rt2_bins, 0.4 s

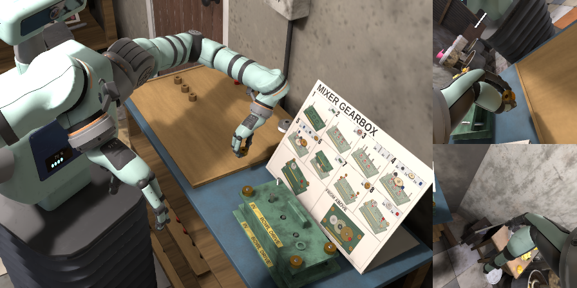R 432 -135 1312, 0 0 -100, 100 0 0, 81, tips 13 -10 103, 18 89 104, 3 90 105. L 251 421 927, -1 0 -100, 12 99 0, 19, tips 13 -23 104, 20 -54 105, 5 -56 105. Base. Camera 817 -455 1848, -46 60 -65, 80 60 0

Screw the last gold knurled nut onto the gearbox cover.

0 128 128 128 128 128 128 0 128 128 128 128 128 128 128 128 128 149 121 144 128 128 184 241 128 128 128 128 128 128 128 128 128 128 128 128
